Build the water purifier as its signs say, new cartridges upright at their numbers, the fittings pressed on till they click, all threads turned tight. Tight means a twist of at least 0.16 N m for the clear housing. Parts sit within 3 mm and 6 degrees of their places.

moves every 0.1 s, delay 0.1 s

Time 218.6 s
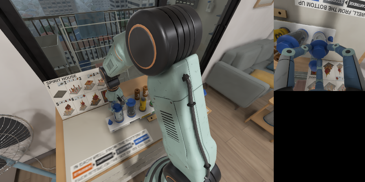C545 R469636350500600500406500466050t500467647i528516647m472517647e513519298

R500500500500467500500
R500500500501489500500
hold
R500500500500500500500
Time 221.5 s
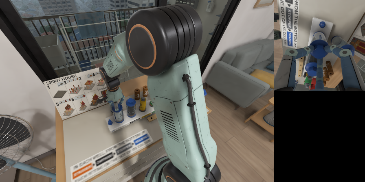C545 R470636350500600500485500599033t500475645i521512646m480514645e513519298

R499500499500524500500
R499499498500523500500i475489486m521482486
R499499499500518500500
R499499499500512500500t500517492i473490485m519480486
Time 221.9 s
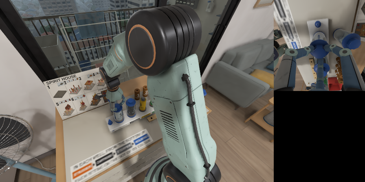C545 R470636350500600500519500598032t500476645i522510646m482516645e513519298

R498499499500509500500
R500500500500498500500i473491485
R500500500500495500500
Ri473492486m519480487
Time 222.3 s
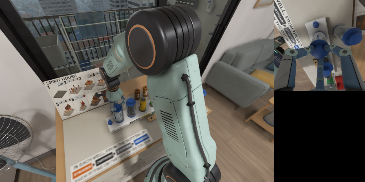C545 R470636350500600500524500597032t500475645i522511645m481514645e513519298

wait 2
R500499499t500513494i480492490m516487491
Rt500505498i493498497m505495497
R500498499t500499500i501500500m499500500
R500495499t500497500i502501500m497501500
R500490500t500495500i503502500m496502500
R500485501500499500500t500491500i508505500m490503500
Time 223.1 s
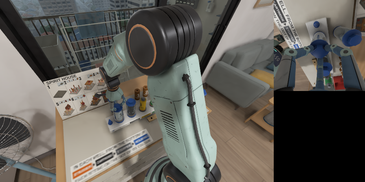C545 R470635350500600500524500597038t500473646i524512646m478516646e514518297

R497483506500495500500t500493501i507506501
R494484513500489500500i505504501m494501501
R489488522500481500500
R485493530500473500500t500499500
